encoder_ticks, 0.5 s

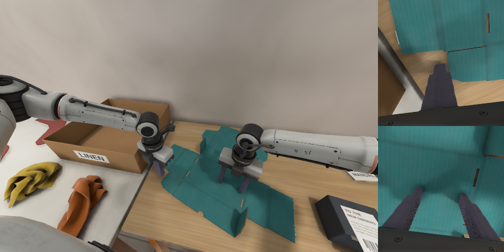R joints 93 15 -109 90 -87 72 -96, 451 -36 15, 0 0 -100, -18 -98 0, 68. L joints 105 55 -122 119 88 -68 51, 391 250 27, 1 0 -100, -18 -98 0, 0. Torso joints 310. Base. Camera 149 31 512, 74 28 -61, 36 -93 0
3107,2223,810,3074,1061,2868,955,68,3246,2674,658,3397,3048,1270,2631,0,310,0,0,2048

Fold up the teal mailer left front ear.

3100,2222,805,3071,1056,2862,953,69,3225,2665,654,3384,3039,1282,2631,0,309,0,0,2048
